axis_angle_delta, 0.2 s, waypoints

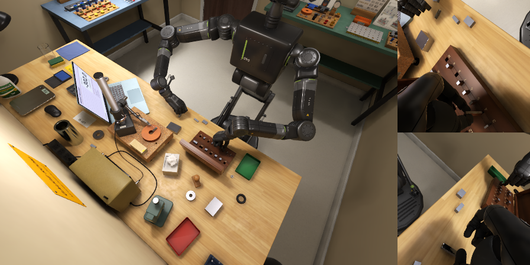R 407 -250 803, -1 6 -100, -15 99 6, 10, tips 18 29 107, 17 65 108, 7 43 74, -10 41 66, -21 40 59. L 467 102 828, 20 29 -94, 2 95 30, 0, tips 15 -38 125, 16 -53 126, 7 -44 66, -10 -41 59, -21 -41 54. Base. Camera 943 254 1712, -45 -30 -84, -60 80 4

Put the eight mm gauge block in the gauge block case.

right position: 0.0 0.0 -0.2; rotation: -0.01 0.50 -0.86 0.1; gripper: 1.1; thumb: 0.0 0.0 0.0; index: 0.1 0.0 0.0; middle: 0.0 0.1 0.0; little: 0.0 0.0 0.0
left position: 0.0 0.0 -0.1; thumb: 0.1 -0.7 -0.2; index: 0.1 0.6 -0.2; middle: 0.0 0.0 0.0; ring: 0.0 0.0 0.0; little: 0.0 0.0 0.0
base: 0.0 0.0 0.0
